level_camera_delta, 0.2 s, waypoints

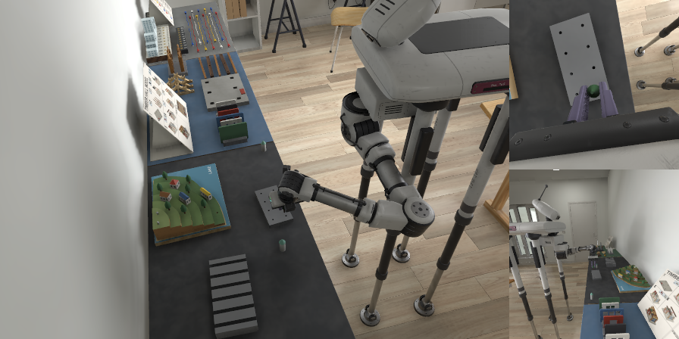R 22 1009 896, -10 90 42, 97 0 24, 18. Base. Camera 1084, -5 68 73, 100 8 0

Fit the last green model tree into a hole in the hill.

R450488505500482500482 B500500500
